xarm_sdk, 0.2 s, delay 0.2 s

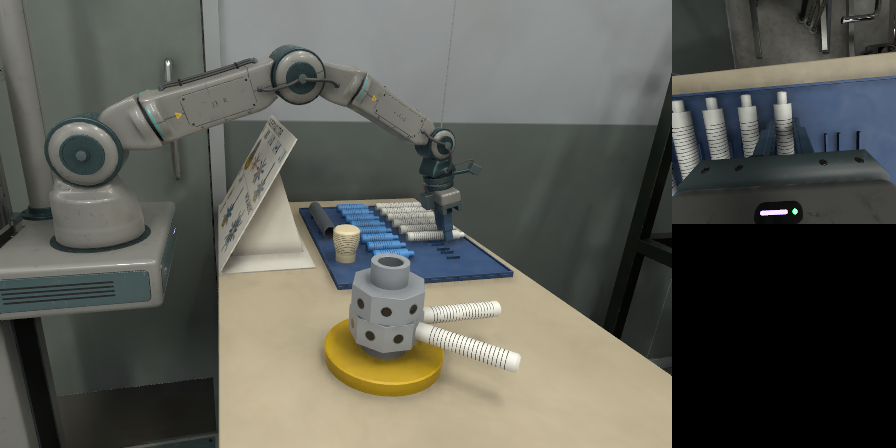R 793 60 25, 24 0 -97, -2 -100 0, 23. Base. Camera 273 -850 391, 25 91 -33, 97 -25 4
arm.set_servo_cartesian([792.8, 60.4, 24.7, 180.0, -13.8, -1.1])
arm.set_gripper_position(175)
base.move(0.0, 0.0, 0.0)

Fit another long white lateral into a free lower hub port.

arm.set_servo_cartesian([791.7, 59.0, 43.8, 180.0, -13.7, -1.6])
arm.set_gripper_position(4)
base.move(0.1, 0.0, 0.0)
